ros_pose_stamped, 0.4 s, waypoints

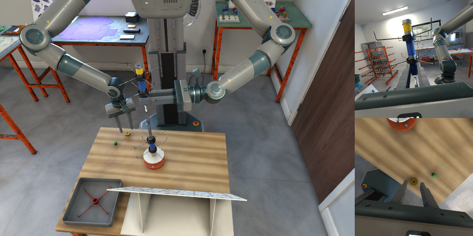R 435 -203 51, 0 1 -100, 41 -91 0, 44. L 603 -52 385, 10 -99 0, -99 -10 0, 21. Base. Camera 1227 86 898, -71 -2 -70, 0 100 -3
right_pose: {position: {x: 0.4351, y: -0.2029, z: 0.0514}, orientation: {x: -0.977, y: -0.211, z: -0.001, w: 0.003}}
right_gripper: {position: 0.0443}
left_pose: {position: {x: 0.6033, y: -0.0521, z: 0.3853}, orientation: {x: 0.526, y: -0.475, z: 0.523, w: 0.474}}
left_gripper: {position: 0.0208}
base: {forward: 0.0000, left: 0.0000, turn_left: 0.000}

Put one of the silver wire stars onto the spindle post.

right_pose: {position: {x: 0.4353, y: -0.2029, z: 0.0515}, orientation: {x: -0.977, y: -0.211, z: -0.001, w: 0.003}}
left_pose: {position: {x: 0.6040, y: -0.0508, z: 0.2531}, orientation: {x: 0.526, y: -0.474, z: 0.523, w: 0.474}}
left_gripper: {position: 0.0000}
